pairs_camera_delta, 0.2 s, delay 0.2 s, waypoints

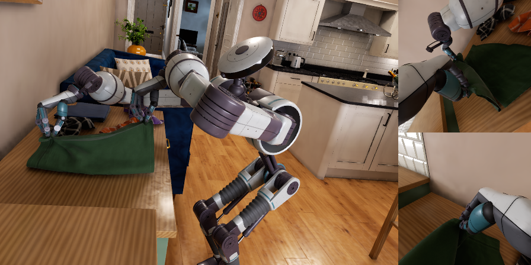R -559 -3 1102, -9 100 -4, -91 -10 -41, 0, tips 21 45 153, 31 63 155, 6 62 153. L -221 -62 1161, -11 99 -2, 99 11 4, 0, tips 23 -46 154, 31 -66 155, 4 -64 155. Base. Camera 1436, 15 -92 -35

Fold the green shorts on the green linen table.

R: position x=-11 y=-6 z=+40 rotation rx=-5.2 ry=+0.0 rz=-1.0 thumb thumb_x=+5 thumb_y=+38 thumb_z=-18 index index_x=-3 index_y=-27 index_z=-13 middle middle_x=+1 middle_y=-8 middle_z=-5 | L: position x=-11 y=-17 z=+68 rotation rx=-7.6 ry=-2.3 rz=-1.9 thumb thumb_x=+4 thumb_y=-39 thumb_z=-18 index index_x=-3 index_y=+25 index_z=-13 middle middle_x=+3 middle_y=+13 middle_z=-7 | base forward=+0 left=+0 turn_left=+0.0
